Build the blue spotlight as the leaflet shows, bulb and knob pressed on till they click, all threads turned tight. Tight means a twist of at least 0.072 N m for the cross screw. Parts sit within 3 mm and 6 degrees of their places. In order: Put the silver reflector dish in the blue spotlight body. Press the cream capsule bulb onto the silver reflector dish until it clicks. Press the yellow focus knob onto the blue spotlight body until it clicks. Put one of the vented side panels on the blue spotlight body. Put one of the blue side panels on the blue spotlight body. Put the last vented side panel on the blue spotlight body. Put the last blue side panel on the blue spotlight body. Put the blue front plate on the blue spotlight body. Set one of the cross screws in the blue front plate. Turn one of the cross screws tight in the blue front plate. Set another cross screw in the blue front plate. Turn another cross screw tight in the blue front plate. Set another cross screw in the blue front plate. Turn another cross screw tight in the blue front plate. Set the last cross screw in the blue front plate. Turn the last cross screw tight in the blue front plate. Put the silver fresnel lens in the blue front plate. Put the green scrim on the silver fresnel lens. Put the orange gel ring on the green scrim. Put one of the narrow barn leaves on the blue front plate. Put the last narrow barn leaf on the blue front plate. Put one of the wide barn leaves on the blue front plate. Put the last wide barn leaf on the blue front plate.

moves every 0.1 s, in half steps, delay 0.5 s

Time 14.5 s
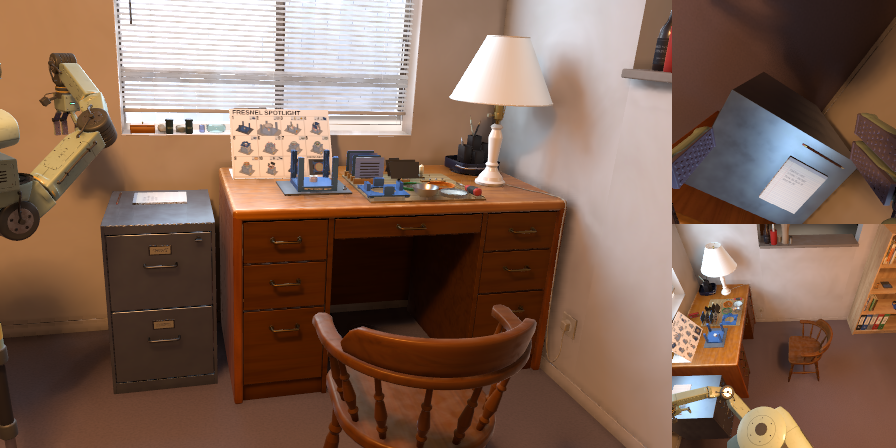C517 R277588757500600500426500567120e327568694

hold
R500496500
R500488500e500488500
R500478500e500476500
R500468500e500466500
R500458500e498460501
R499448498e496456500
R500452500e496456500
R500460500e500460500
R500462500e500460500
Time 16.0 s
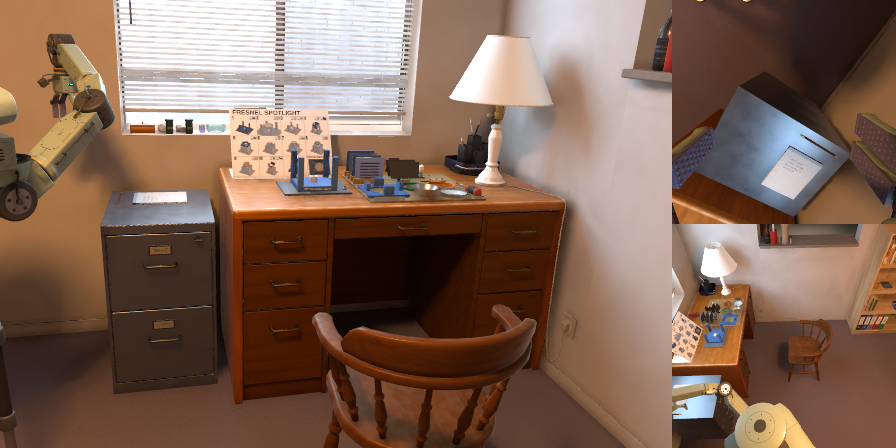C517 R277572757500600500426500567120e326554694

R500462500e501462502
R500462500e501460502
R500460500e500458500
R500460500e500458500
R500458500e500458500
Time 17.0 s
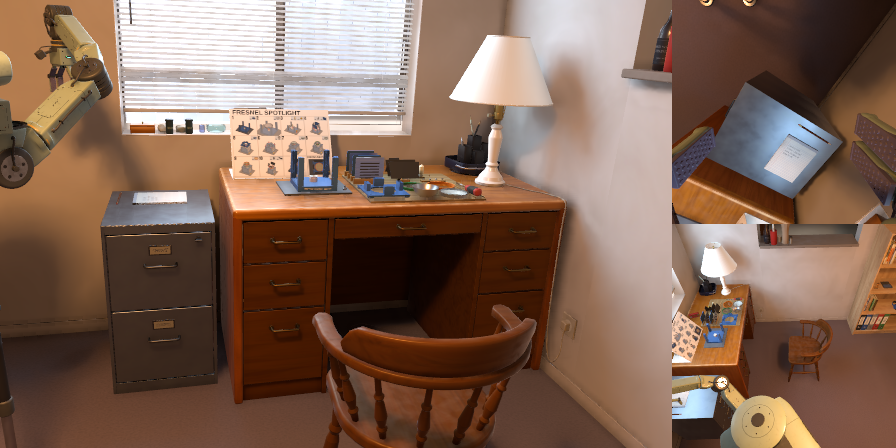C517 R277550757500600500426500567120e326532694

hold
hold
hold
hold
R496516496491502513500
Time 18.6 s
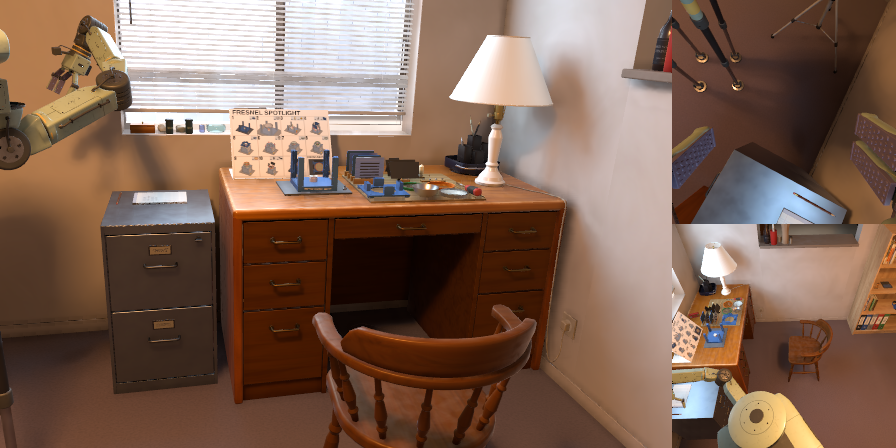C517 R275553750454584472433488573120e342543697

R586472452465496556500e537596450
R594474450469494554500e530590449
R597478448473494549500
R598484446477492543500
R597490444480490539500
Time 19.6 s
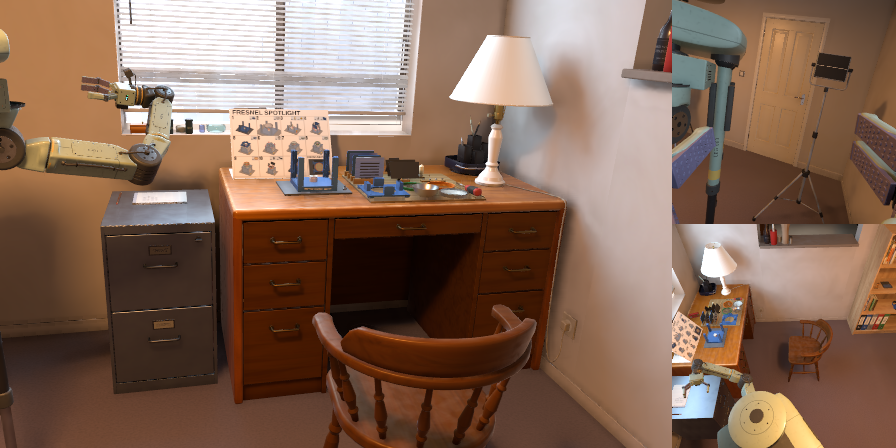C517 R309543725417482448451481585120e365592675

R583520424497484521500e495546446
R578522424498484519500e493542450
R576526419501482515500
R569526416502482513500e473556464
R564528409505480511500e456570480
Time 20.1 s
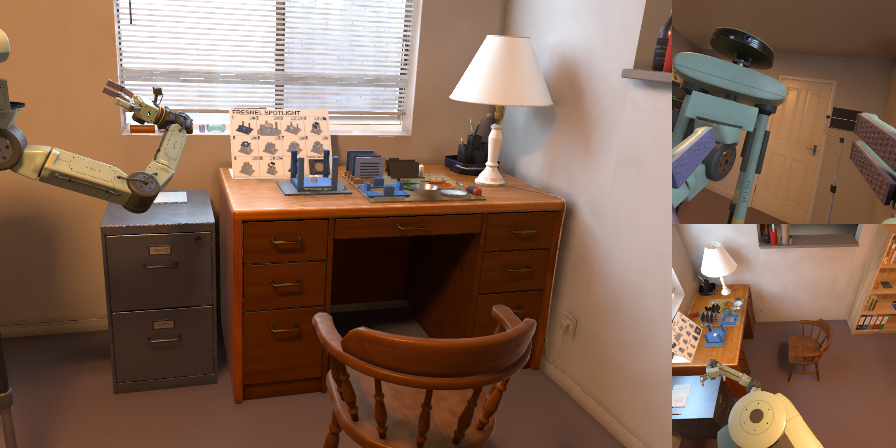C517 R334544708432452444448477582120e366609661

R558530408508480507500e446570491
R553530406512478501500e447560498
R548530404514478497500e451550505
R541530400518476491500e455540509
R537530396521474485500e459532512
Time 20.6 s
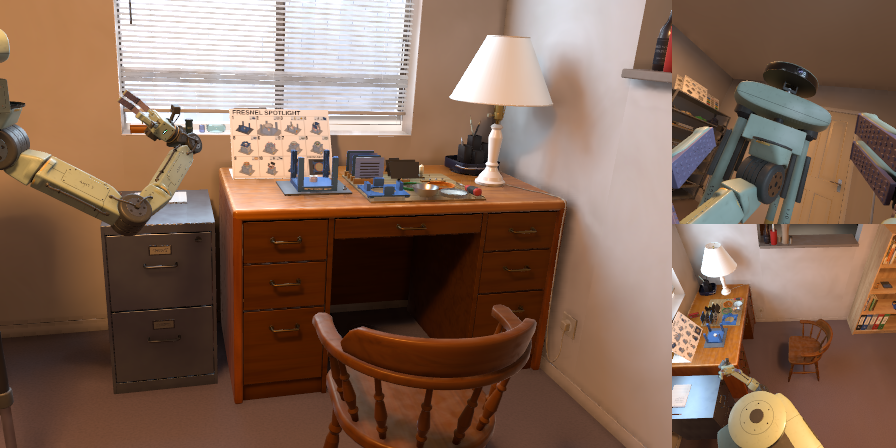C517 R356550687450442436441469575120e363622647

R528528396528472475500e471518519
R522526397533470468500e480510526
R515524410537472459500e489498537
R508522427542474454500e497488547
R503524445544476451500e498480557
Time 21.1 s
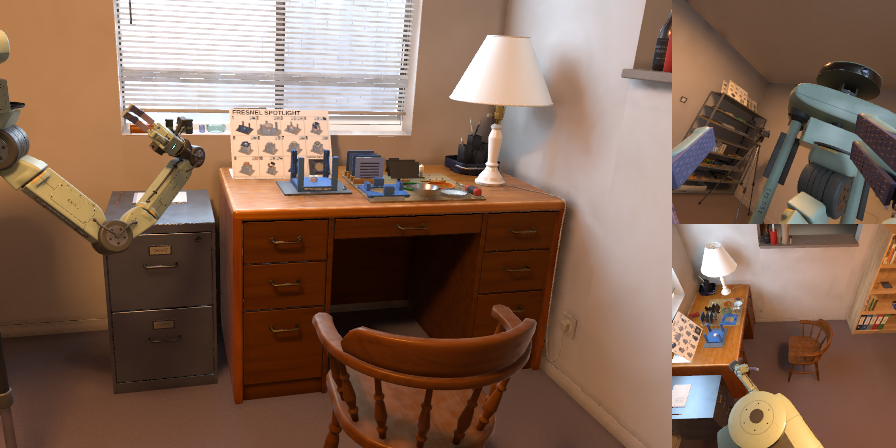C517 R370558661463450422428462558120e350638646

R501524462547480451500e493474571
R499524480548484453500e485466590
R497528495551488454500e476458604
R494530510552490460500e466448609
R491532522557492462500e457436614
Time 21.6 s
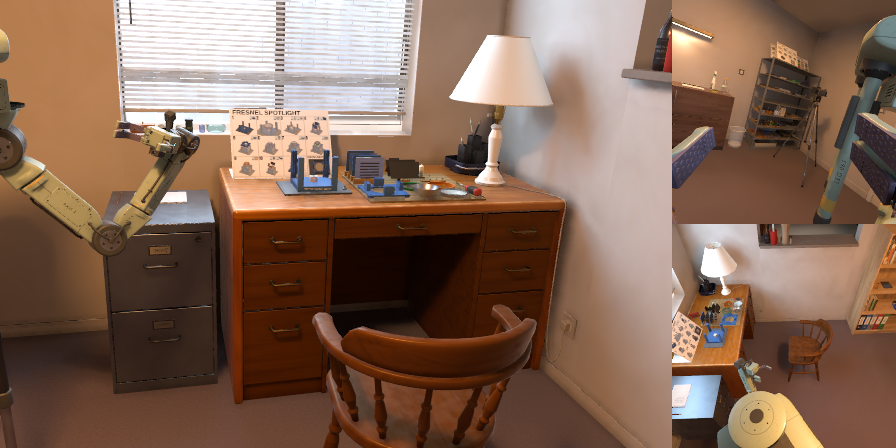C517 R375564637473481405409474531120e345639653

R489536535561496465500e447422617
R486538547562498471500e436414613
R480540562564500476500e423404609
R474538572566500484500e414392600
R466534580565502492500e403380587
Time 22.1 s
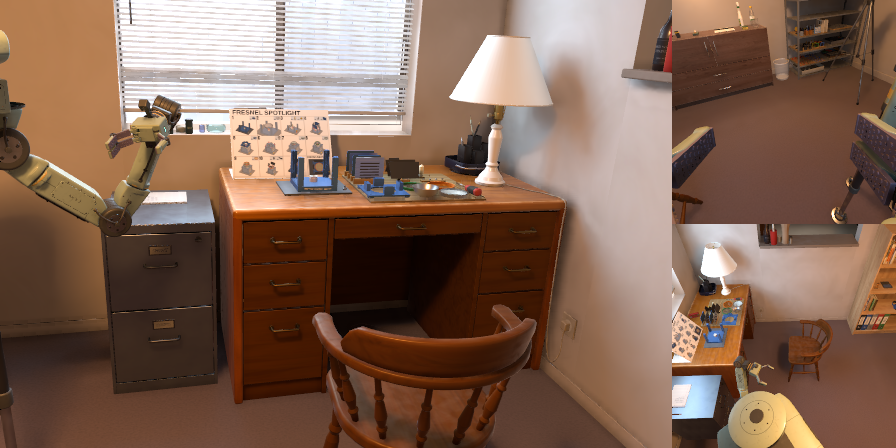C517 R375572630493538408401510512120e340629677

R458532589566502498500e393368572
R451526590561502505500e397374553
R450520582553502511500e404380533
R455512566542500512500e428406517
R465506547530500510500e449432506
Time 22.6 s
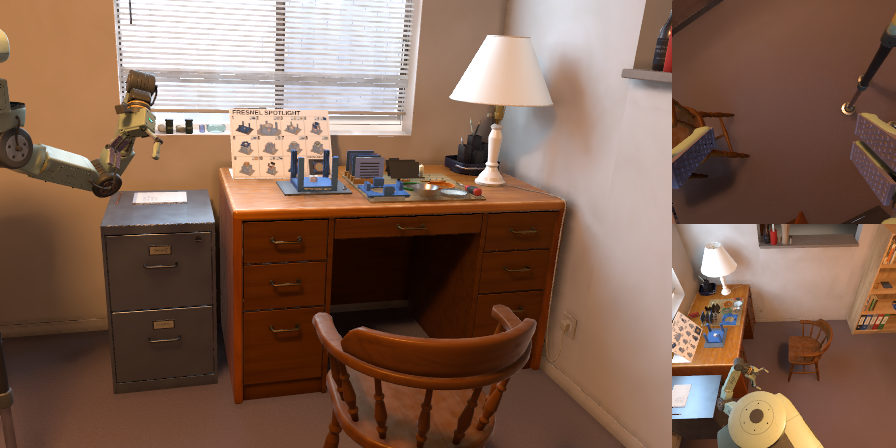C517 R370582644508583444406525522120e321606706

R483504524514500506500e476464501
R495500507e493484499
hold
hold
hold
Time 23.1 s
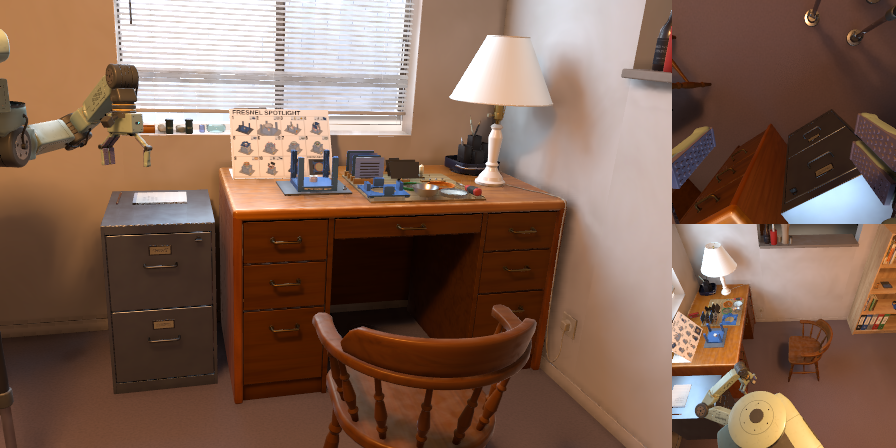C517 R357589666503600493406505533120e295574718

R500500500
B500500499
B502499494
B503498488
B505497481
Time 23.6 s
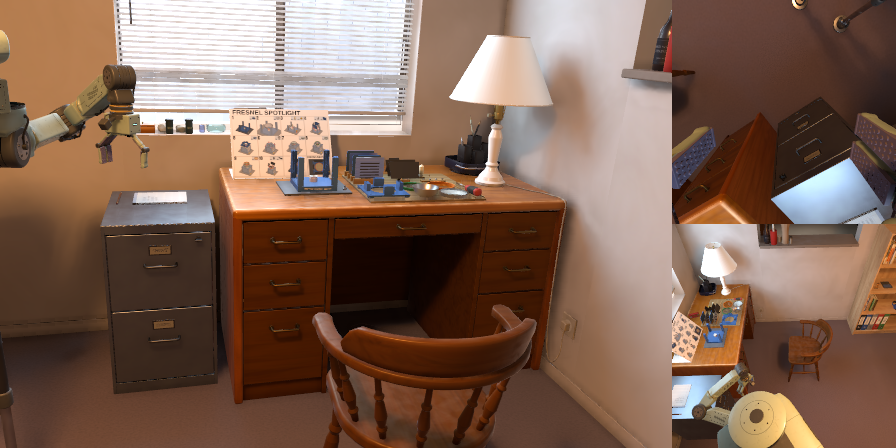C517 R355589669500600500406500533120e292569718

B507496475
B508496469
B510495463
B511494457
B513492452
B514491446
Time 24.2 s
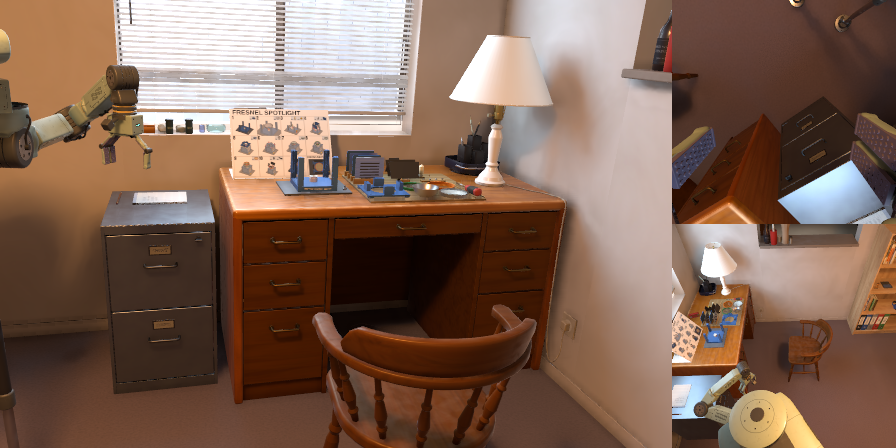C517 R359589666500600500407500536120e298570717

B515491441
B516491437
B517490435
B518489430
B519488425
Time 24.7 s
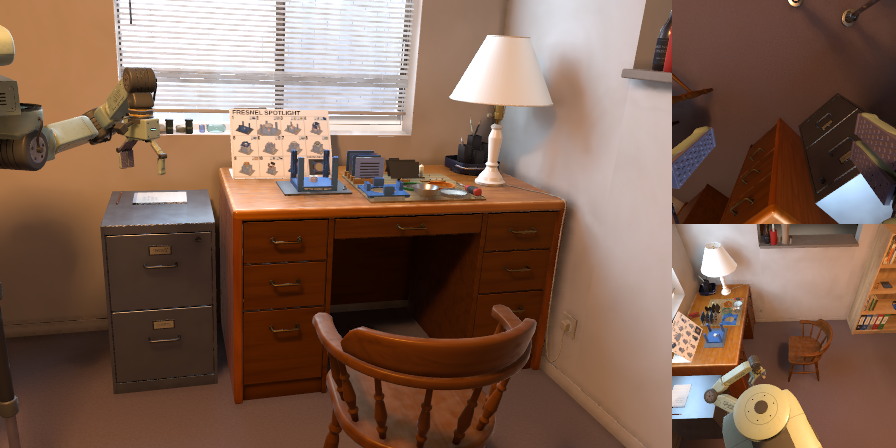C517 R376589651500600500413500550120e323570711

B519488423
B520488422
B520487421
B521487420
B521487417
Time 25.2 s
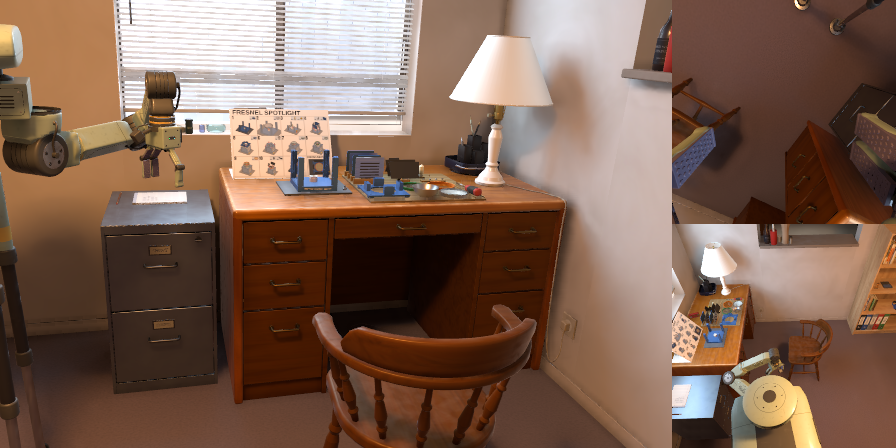C517 R398589622500600500428500569120e361569693

B521487419
B521487419
B520488420
B519488422
B519488425
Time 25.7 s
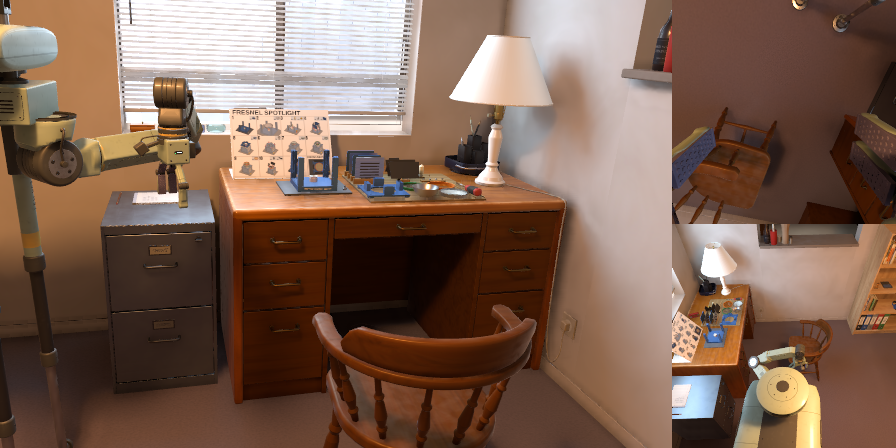C517 R415589579500600500452500588120e401569658

B519488426
B519489428
B518490432
B517490434
B515490440
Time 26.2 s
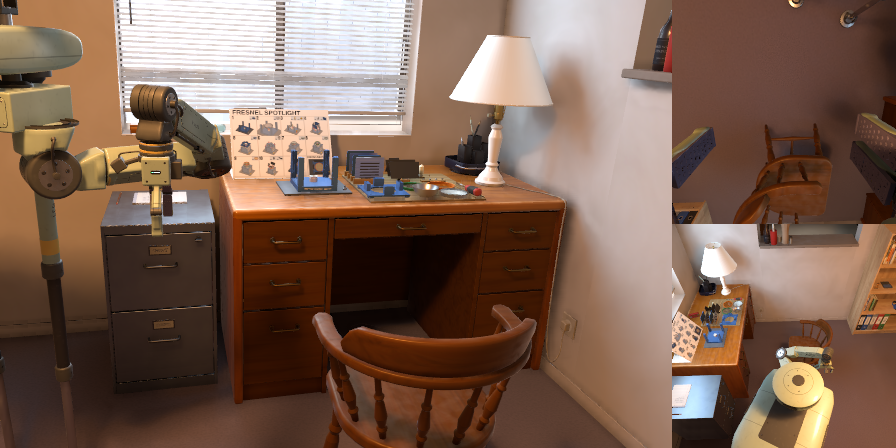C517 R418589533500600500481500598120e429569613

B514491445
B513493450
B512494454
B511494460
B509494464
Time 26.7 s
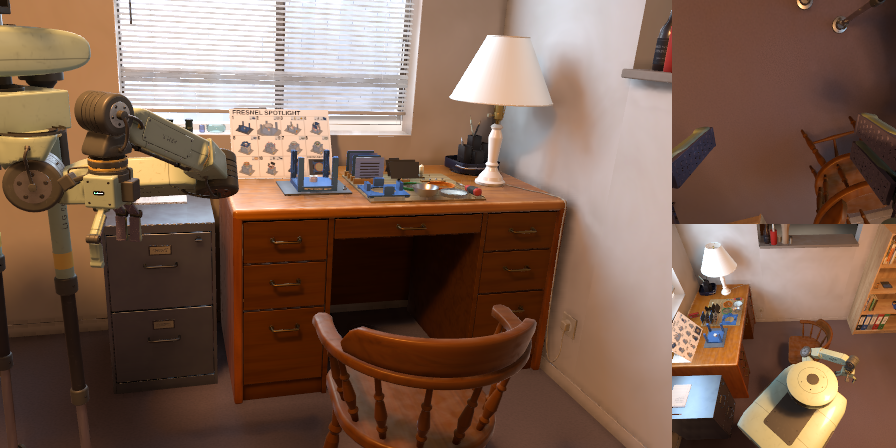C517 R409589493500600500508500600120e441569567

B508496471
B506497478
B504498484
B502498490
hold
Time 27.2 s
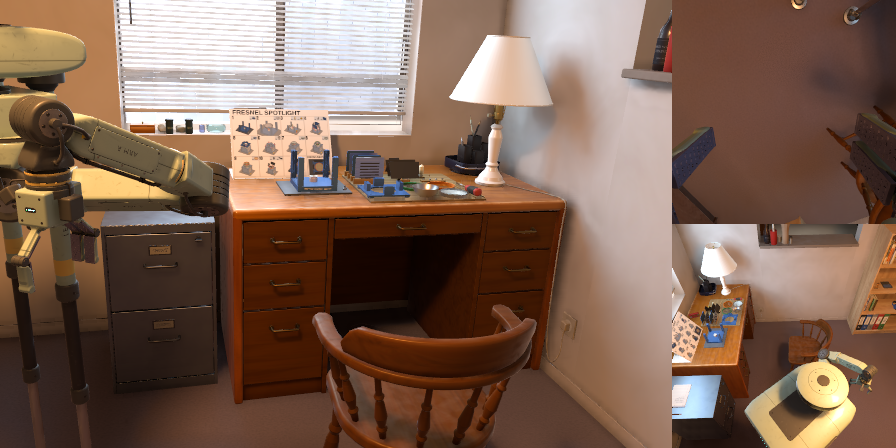C517 R397589468500600500526500597120e442569534

hold
hold
B501500500
B504499501
B507499503
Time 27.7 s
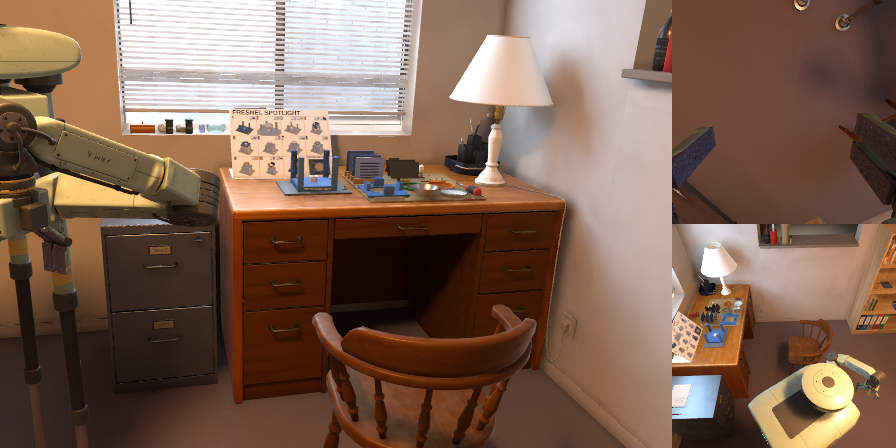C517 R390589458500600500534500594120e440569520

B511498504
B515498506
B518497508
B522497509
B525496510
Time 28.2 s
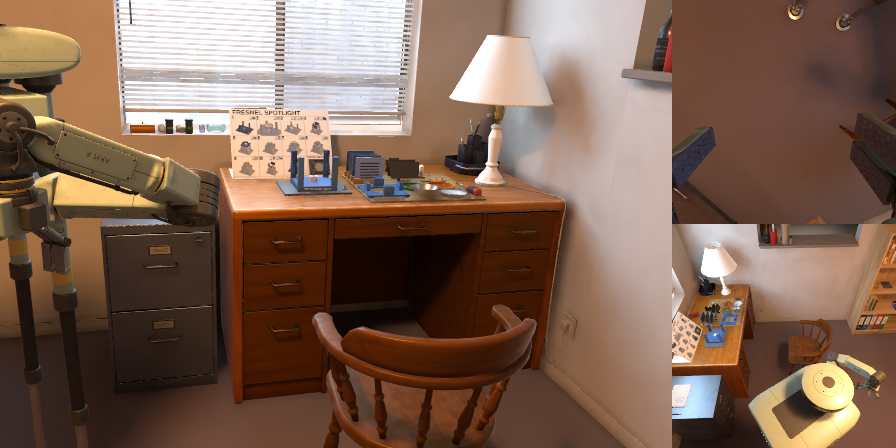C517 R391589457500600500534500594120e441570520

B528496512
B532496513
B535495514
B538495516
B541494518
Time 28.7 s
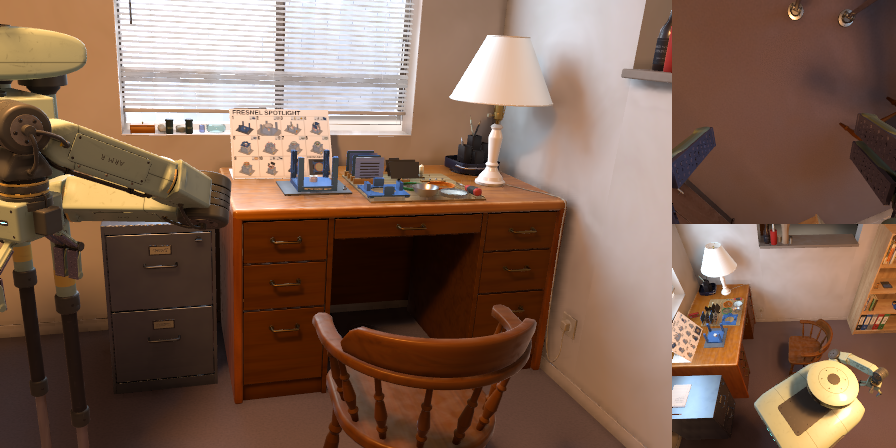C517 R399589453500600500531500595120e447570517

B544494519
B547494520
B551493521
B553493522
B555493523
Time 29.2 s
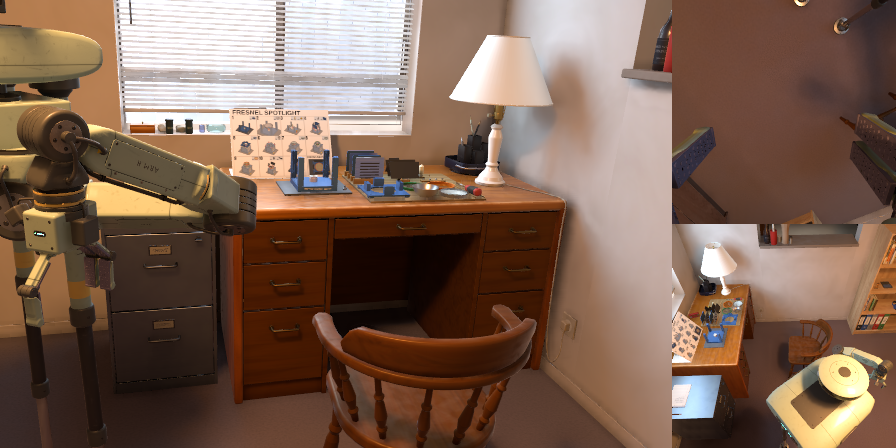C517 R416589443500600500526500596120e461570510

B557493524
B561492526
B562492526
B563491526
B565491527
